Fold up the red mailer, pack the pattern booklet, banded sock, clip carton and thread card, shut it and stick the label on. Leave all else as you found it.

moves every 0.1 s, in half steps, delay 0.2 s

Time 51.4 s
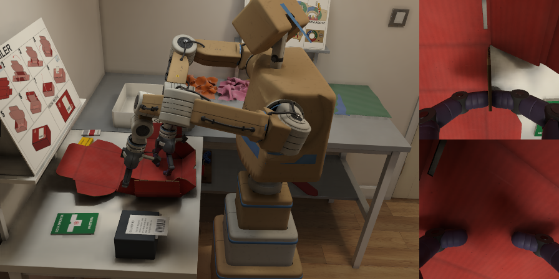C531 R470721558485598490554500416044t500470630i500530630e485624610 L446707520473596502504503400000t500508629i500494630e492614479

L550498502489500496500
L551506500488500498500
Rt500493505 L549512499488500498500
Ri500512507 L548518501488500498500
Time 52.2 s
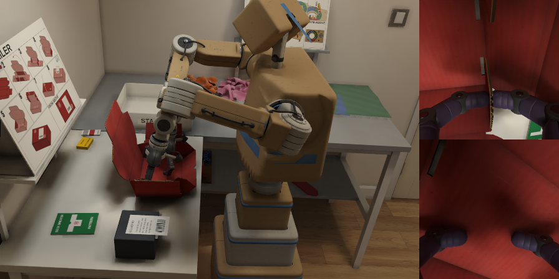C531 R470721558485598490554500416044t500470630i500530630e485624610 L463709520474596489504489401000t500508629i500493630e492613486

R504522501 L513512498496500499500
R504504501
R503480503t500488507i500521511
R502440501t500483512i500526514
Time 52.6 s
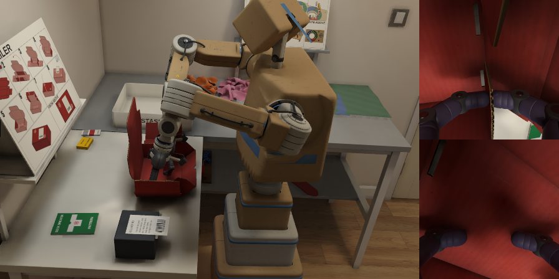C531 R470721558485598490554500416044t500469630i500530631e485624610 L465711521474596487504488401000t500508629i500493630e492614487

R503412499t500490509i500518510e510438508
R504430499t500497505i500496503
R504472499t500504500i500487498
Ri500487497
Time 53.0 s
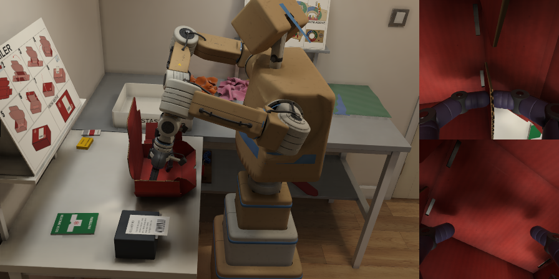C531 R470708558485598490554500416086t500453643i500556645e486616612 L465711520474596487504488401000t500508629i500493630e492613487

Rt500504498
R504494501500498500500i500497499
R506468508503490499500
R510444516503478499500
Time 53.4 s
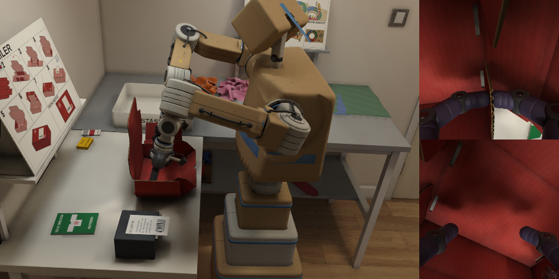C531 R470707558485598490554500416067t500458642i500542643e487614612 L465711520474596487504487401000t500508629i500493630e492613487

R512450521503470499500
R515472524504464499500
R515486526504462499500
R515488526504460499500
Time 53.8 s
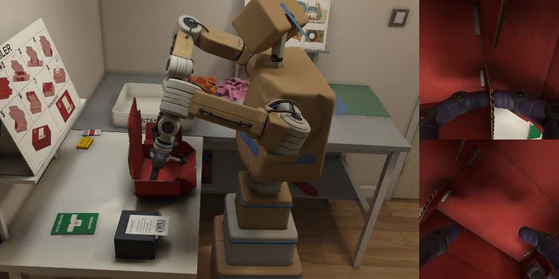C531 R472699561487599490567501426065t500459642i500541642e488608617 L465711520474596487504487401000t500508629i500493630e492613487

R513488525504462499500
R513488525506462500500
R513488523506462500500
R513486523504462499500e508484515
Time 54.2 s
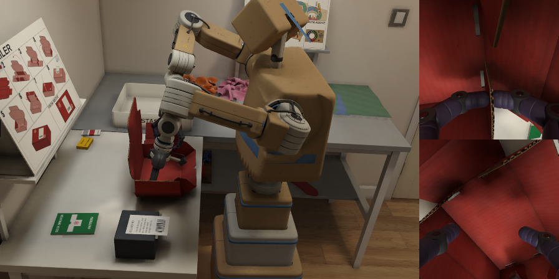C531 R475696567490599490587503451065t500459641i500541642e489604623 L465711521474596487504487401000t500508629i500493630e492613487

R515488524505462497500e509482518
R515486524505462497500
R515488526504462499500
R515488524504464499500
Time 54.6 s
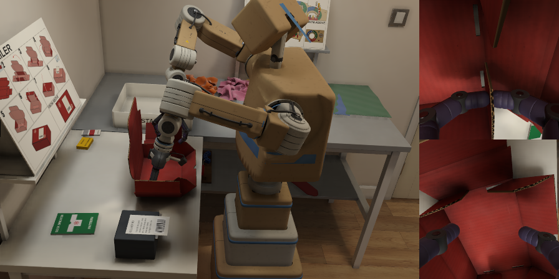C531 R477694573494599491597504478065t500459641i500541642e491600627 L465711521474596487504487401000t500508629i500493630e492614487

R530498523504468499500
R544508519504472501500
R539522511502484501500
R524532504501494498500
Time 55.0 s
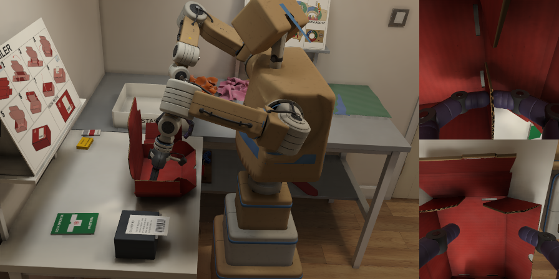C531 R482693577496600492600504499065t500459641i500541642e492599630 L465711521474596487504487401000t500508629i500493630e492613487

R504528499500500500500
R494518500501500504500
R487506500
R482500498
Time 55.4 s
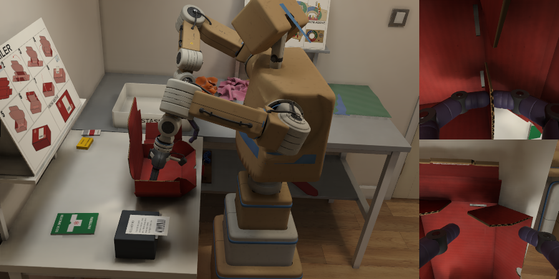C531 R485700578495600493600505504065t500459641i500541642e490602630 L465711521474596487504487401000t500508629i500493630e492613487

R473498498
R465498499
R458500499500500506500e498502493
R454504500499500510500e499502491
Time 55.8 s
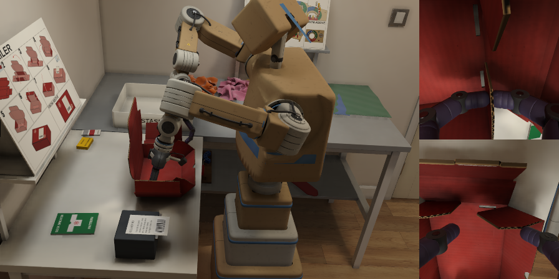C531 R480700578495600493600505504067t500459641i500543642e490603630 L465711521474596487504487401000t500508629i500493630e492614487

R458512499i500497501
R466516499500500500500
R481514500501500492500 Lt500487492i500522483
R492510497501500485500
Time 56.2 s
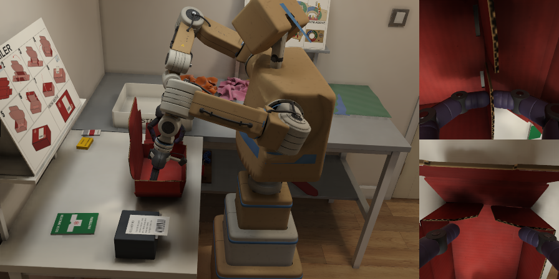C531 R471701578492599492600508504064t500459641i500540641e490603629 L465711521474596487504487401000t500508629i500493630e492614487

R498510499501500490500i500500502
R502510501
R504510501
Rt500498501
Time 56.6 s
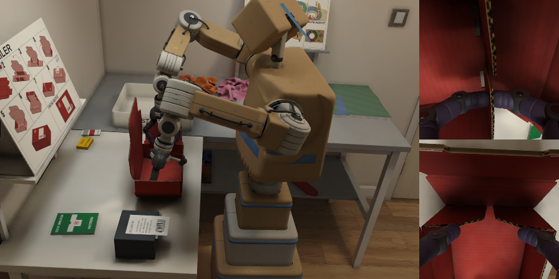C531 R469702577500600493600500505062t500460641i500539642e488606627 L465711520474596487504487401000t500508629i500493630e492614487

Ri500502502
Ri500503501
Rt500497501 Lt500490494i500517488
Ri500504501 Lt500497498i500507496
Ri500504502 Lt500501500i500499500
Rt500496501 Lt500503500i500497500
Ri500505502 Lt500505500i500495500
Lt500512501i500487500
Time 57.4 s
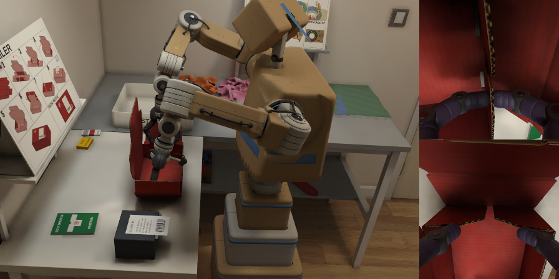C531 R469702577500600493600501505062t500460641i500539642e488606627 L465711520474596487504487401000t500510630i500493630e492614487

Rt500496502i500505502 Lt500508500i500489500
Rt500496502 Lt500504500i500493501
Ri500506502
Rt500495501i500506501
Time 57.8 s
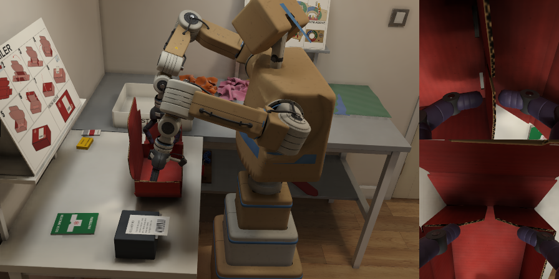C531 R469702577499600493600501505063t500460641i500539642e488606627 L465712520474596486504487401019t500519630i500483630e491614488

Rt500495501
Ri500507501 L502494501
Rt500495501 L502486501
L502462501
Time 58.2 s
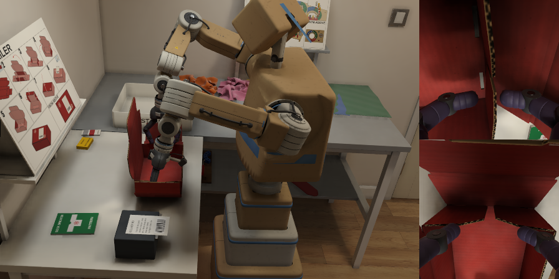C531 R469702577499600493600501505064t500459642i500540642e488606627 L465712520474596486504487401021t500519630i500481631e492614488

L503436499
L504410495502500501500e521438482
L508400490506500500500t500495500i500505500e530426466
L516424476519500500500e529444423
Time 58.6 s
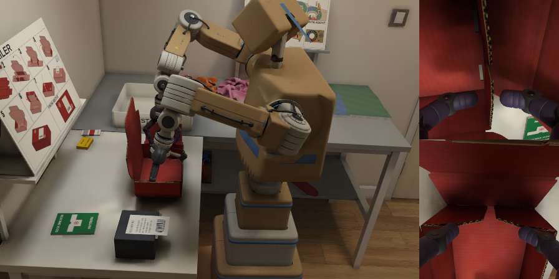C531 R469702577499600493600501505065t500458642i500541642e488606627 L465705520474596486504487401021t500519630i500481631e493609486

L525460464532500500500t500495500i500505500
Rt500497501 L528478454537500502500t500497500i500505499
L530486453539500502500t500498500i500505500
L531488456539500502500t500497500i500505500
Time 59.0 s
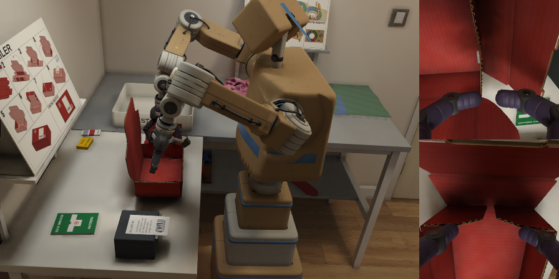C531 R469702577499600493600501505066t500458642i500541642e488606627 L469689515473596502504503400011t500514630i500486631e500599464

Rt500497501 L530490455537500502500t500497500i500505500
L526498435531500502500t500496500i500505500
Rt500498501 L521512418523500501500t500496500i500505500
L512540430513500500500t500496500
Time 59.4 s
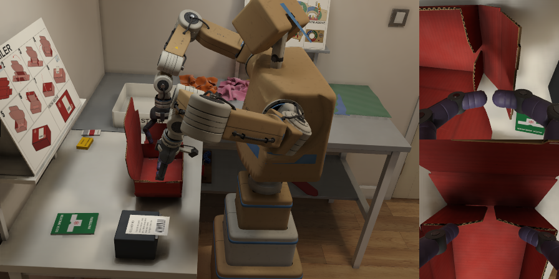C531 R469702577499600493600502505066t500458642i500541642e488606627 L474687506471592528503530405002t500511630i500492631e514608435

L507564454t500496500e531550462
L502564482t500499499i500504498e501534492
L501546503500500500500t500499498i500505497
Rt500498501 L500524525508500501500t500499498
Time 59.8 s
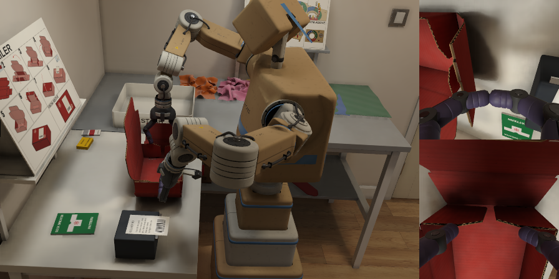C531 R469702577499600493600501505066t500458642i500541642e488606627 L476695493471589535503538408000t500507631i500494632e522617424

L500504544516498501500
L501496555527500502500t500499499i500502498
L500496557533500502500t500502500i500496500
Rt500498501 L500498552533500502500t500507501i500490500
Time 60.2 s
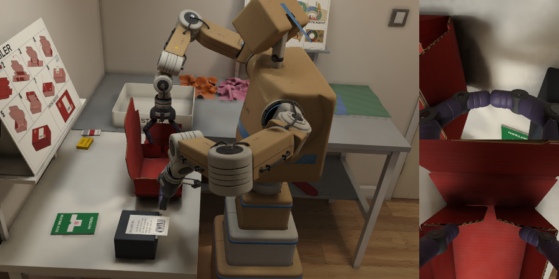C531 R469702577499600493600501505066t500458642i500541642e488606627 L476702497471587540504543410000t500508630i500495631e521621424

Ri500504501 L500500552531500502500t500505500i500493500
L499498554523500501500t500510500i500488500
L498498556515500501500t500504500i500493500e474512517
L500500552504500501500t500509501i500486500e460498531
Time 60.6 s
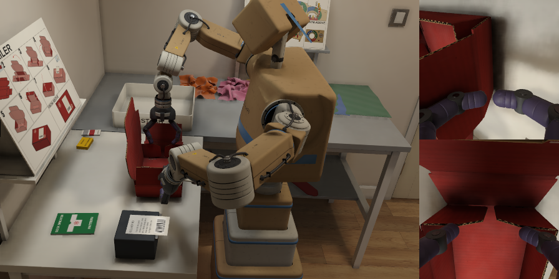C531 R469702577499600493600501505066t500459642i500541642e488606627 L476702509470576558503562421008t500513630i500489630e522629423

L500504546494500500500i500488500e454496537
Rt500498501 L501510540479500499500t500505500i500489500e437482557
L501514536469500498500t500503499i500491500e424462583
L501518528463500498500i500491502e427456594
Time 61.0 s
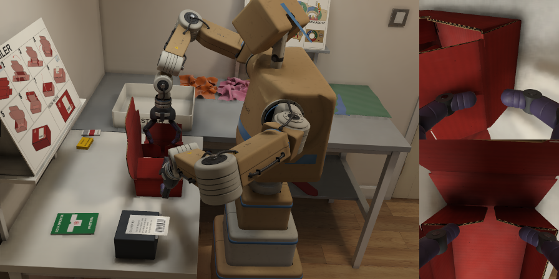C531 R469702577499600493600501505066t500459642i500541642e488606627 L475703520470574560503563423029t500523631i500477629e511628432

L501522515463500498500
Ri500504502 L500514506475500500500i500495504
Li500498503
Ri500503502 Li500501503
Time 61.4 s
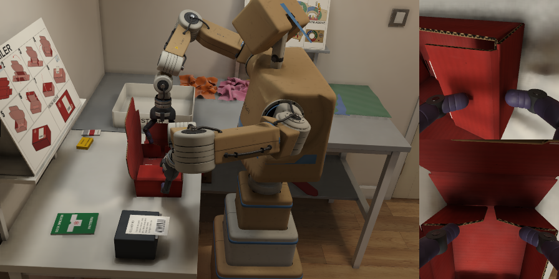C531 R469702577499600493600501505066t500459642i500541642e488606627 L475706524471586543503546411037t500525630i500471628e501622445

Li500503502
Li500504502
Lt500501500i500502501
L501508498487500500500t500500499i500504498
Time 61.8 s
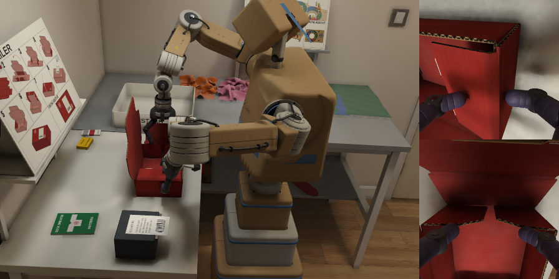C531 R469702577499600493600501505065t500459642i500540642e488606627 L475707524471587539503542409039t500525630i500470631e499621448

L501520498473500499500t500498499i500506497
L500526500465498499500i500507497
Rt500498500i500505501 L503526499463498498500
L502526494466500499500t500499500
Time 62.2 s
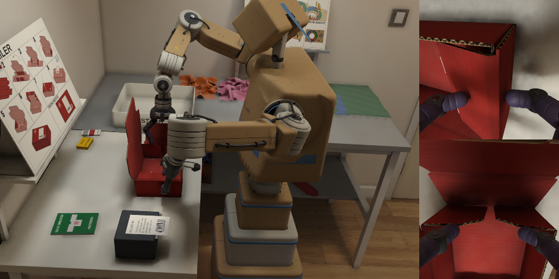C531 R469702577499600493600501505064t500459642i500540642e488606627 L475709524471590532503534406037t500525629i500472630e496619454

L503528492471500499500t500499500
L503526492479500499500t500499500i500503500
L503524491t500498500
Rt500497501i500506501 L503518491i500505500
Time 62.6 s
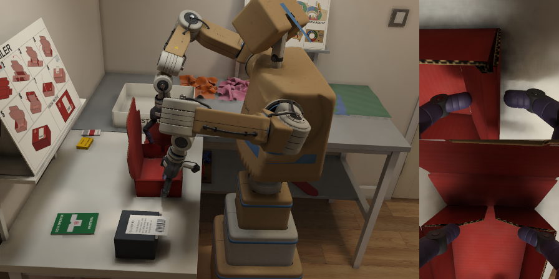C531 R469702577499600493600501505064t500459641i500540642e488606627 L475715523472595510504511401031t500523629i500475629e492617472

L502512494t500497499i500505499
L501508498t500497499i500507499
L501506498t500497499i500508498
Rt500497502 L501504496t500497499i500509498
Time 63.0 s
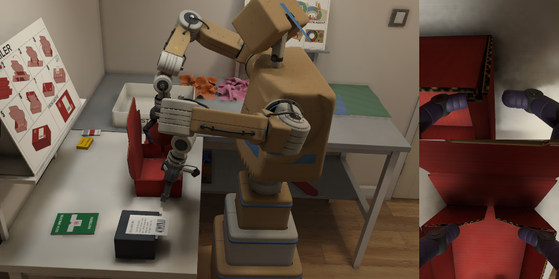C531 R469702577499600493600501505064t500459641i500540642e488606627 L475719522472596506504507400028t500520629i500475629e491620475

Lt500497499i500509497
R504500501 L502502494i500510497
R504482501t500497501i500504500 Lt500498500i500511497
R504464495499508497500t500504494i500495494 Lt500497499i500512497
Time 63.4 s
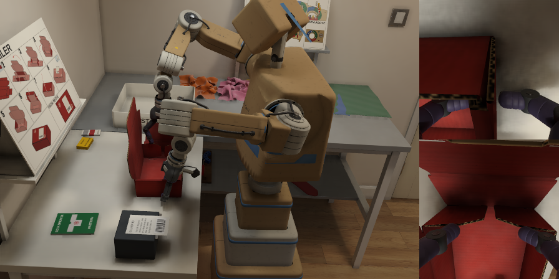C531 R469702577499600493600501504064t500459642i500540642e488606627 L475720522472596506504507400024t500517628i500476629e490621475

R504448487496518494500t500506493 Lt500495498
R504458480494528494500t500506494i500493494 Lt500494498i500511497
R501478477492534491500t500503496i500494493 Lt500493497i500512496
R502494475492536491500i500495494 Lt500492497i500513495
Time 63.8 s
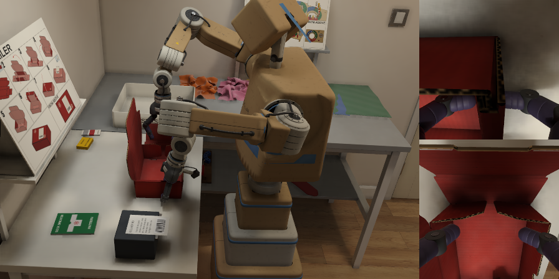C531 R469695576501600491600498496058t500462637i500537637e490602628 L475720521472596506504507400021t500517628i500480628e491621475

R502496475492538491500t500500499i500495496 Lt500492496i500514494
R502496475492538493500t500496505i500496498 Lt500491496i500515494
R502496475490536492500t500495506i500496499 Lt500491496i500515494
R501496477490538492500i500495500 Lt500490495i500515493
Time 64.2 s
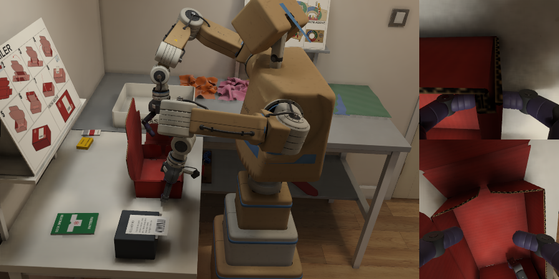C531 R469693571504599486596492473050t500464634i500532631e489605628 L475720521472596506504507400018t500516628i500481628e491621475

R501496477490538491500t500499502i500495500
R501496477492538491500i500495500 Lt500489495i500515493
R502498480492536493500i500495500 Lt500488494i500516492
R503498484493528496500i500495500
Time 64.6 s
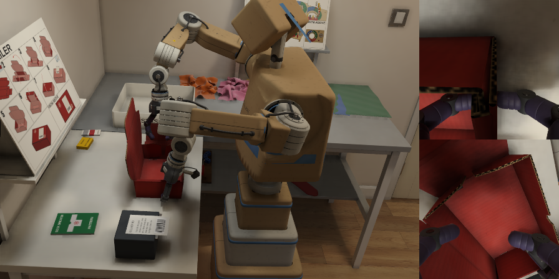C531 R469693565505597477582483446050t500459640i500526631e487609629 L475720521472596505504507400012t500514628i500485628e491621475

Ri500495500 Lt500488494i500517492
Ri500495500
Ri500495500 Lt500488493i500517491
Ri500495500
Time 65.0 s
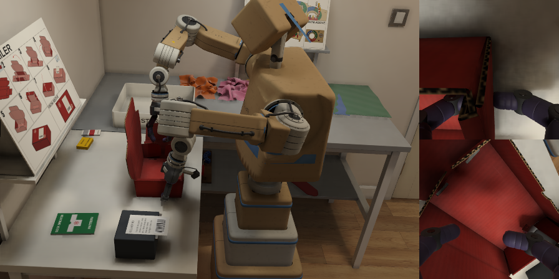C531 R469693563504596473572479434044t500460640i500520630e487611630 L475720521472596505504507400006t500510627i500488628e490621475

Ri500495500 Lt500488493i500517491
R503498497499506497500i500495500e501496496
R502496488496520494500i500495500 Le500498500
R502496480492532493500i500495500 Lt500487492i500518489
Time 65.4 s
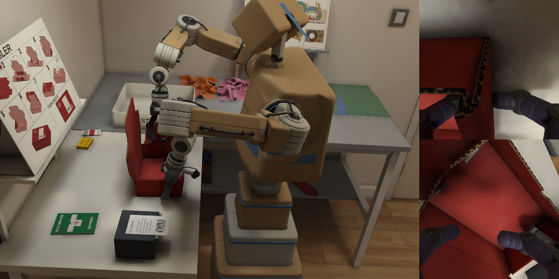C531 R469693563504596473572479434039t500460640i500515630e487611630 L475720521472596505504507400005t500509628i500488628e490621475

R501496477492538493500i500495500
R503498478492538493500i500495500
R503496478492538491500i500495500
R503496478490536491500t500506498i500498499
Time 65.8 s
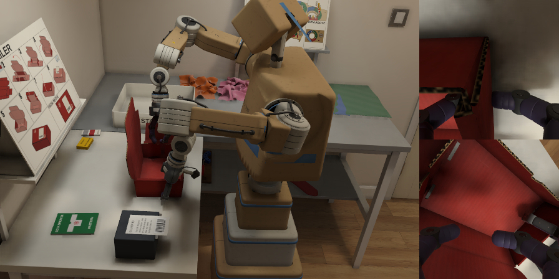C531 R469692558502595468554472421033t500460640i500509631e486613631 L475720521472596505504507400004t500509628i500488629e491620475

R502496475490538492500t500517489i500490493
R502496475490538492500t500510490i500498500
R502496473490538492500
R502496463487532494500t500504498
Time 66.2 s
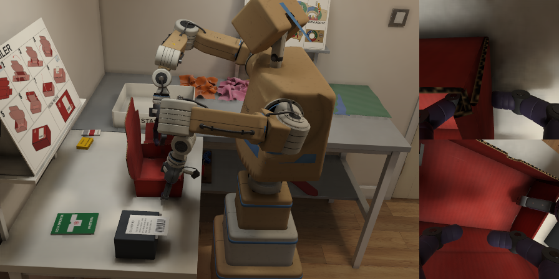C531 R469692553498592462529464411015t500471635i500502627e485616631 L475720521472596505504507400004t500509628i500488629e491620475

R498496434480518498500t500509500
R494496410472504501500t500510500
R493496399468492506500t500510499
R491496398467484510500t500508499e495540465
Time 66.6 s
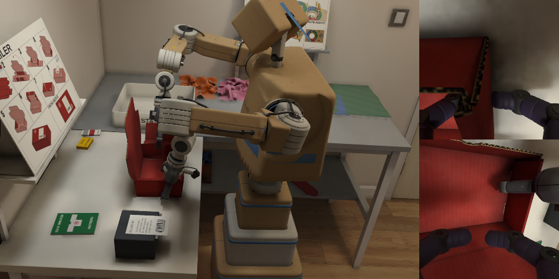C531 R468692545494589454511455411011t500476631i500503630e485620629 L475720521472596505504507400004t500509628i500488629e491620475

R490498396465480512500t500506500e498540461
R492504409469482511500t500505500e500544462
R494514435479486508500t500505500e502548469
R497524463487492506500t500505500e502542480
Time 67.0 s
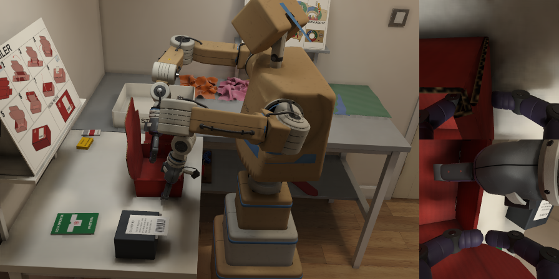C531 R466691523495576435521437425000t500487630i500504630e484628621 L475720521472596505504507400004t500509628i500488629e491620475

R501528485492496504500t500505500e501530490
R503528497t500505500
R501524503t500502498i500496497
R501520503i500495497
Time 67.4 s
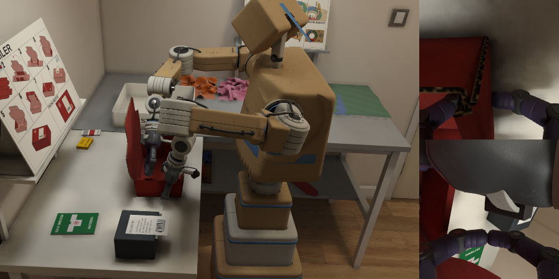C531 R465697513498568427528431434000t500492631i500505631e484636616 L475720521472596506503507400004t500509628i500488629e491620475

R502520507
R503526511
R503532511i500496498
R504538514t500497501
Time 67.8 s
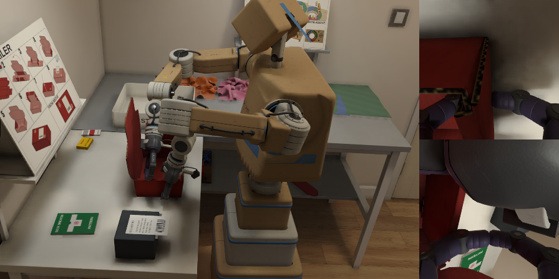C531 R465699513497568427529430434000t500494629i500506631e484638616 L475720521472596505504507400004t500509628i500488629e491620475

R503542516t500496501
R504544514
R500498500500500500500t500493501i500493498 L500498500500500500500
Ri500493499 Lt500489492i500520487
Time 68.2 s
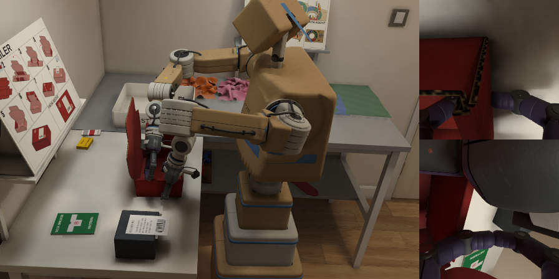C531 R465701514496568427530431434000t500499627i500510630e484639616 L475720521472596505504507400004t500508628i500487630e491620475

Rt500494501
hold
Rt500497501
hold
